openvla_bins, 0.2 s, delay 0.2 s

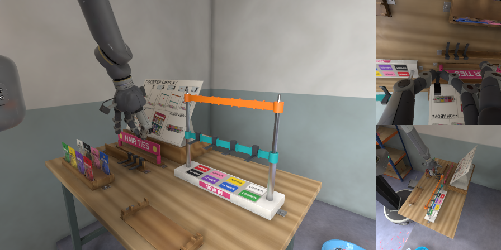R -170 29 749, 16 85 49, -75 -22 63, 5, tips 0 -16 175, 30 103 173, 0 13 178, -30 105 172. Base. Camera 375, -1 -97 -25

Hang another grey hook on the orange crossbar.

156 117 104 128 128 128 0 128 128 128 128 128 128 128 128 128 128 128 128 128 128 128
